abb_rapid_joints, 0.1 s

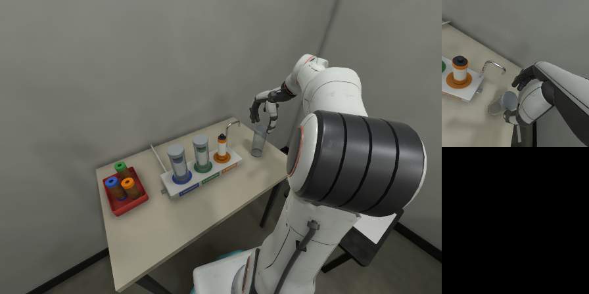R joints 34 3 96 12 66 -74, 573 -221 185, -1 0 -100, 98 18 -1, 75, tips 21 18 176, 34 115 178, 9 115 178, -14 57 94, -31 55 84. Torso joints 315. Camera 21 132 609, 72 -21 -67, -28 -96 0
MoveAbsJ [34.4,3.1,96.5,12.0,66.3,-74.1], vmax, fine, tool0;
g_MoveTo 75.2;
Set_thumb [21.0,18.2,176.3];
Set_index [33.8,114.6,177.7];
Set_middle [9.0,114.7,178.0];
Set_ring [-14.3,57.4,93.9];
Set_little [-30.5,55.5,84.5];
Set_torso [315.2];

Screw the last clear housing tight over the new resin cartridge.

MoveAbsJ [34.4,3.2,98.5,13.5,63.9,-74.7], vmax, fine, tool0;
g_MoveTo 75.5;
Set_thumb [21.1,18.0,176.3];
Set_index [33.8,114.8,177.7];
Set_middle [8.9,114.7,178.0];
Set_ring [-14.4,57.4,93.6];
Set_little [-29.6,55.7,84.0];
